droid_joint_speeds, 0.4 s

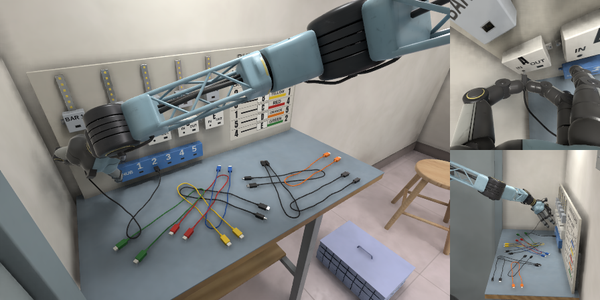R joints -2 110 77 81 16 -49 29, 761 633 158, 65 49 -58, 17 -84 -52, 3, tips 0 -15 159, 30 95 177, 0 11 161, -30 94 177. Torso joints 773. Camera 146 393 505, 83 -22 -51, -27 -96 -3

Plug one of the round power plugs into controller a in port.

[0.01, 0.00, 0.00, 0.02, -0.01, -0.01, 0.01, 1.00, 0.000, -0.027, 0.023, 0.000, -0.014, 0.005, 0.000, 0.036, 0.038, 0.000, -0.016, 0.005, 0.000]
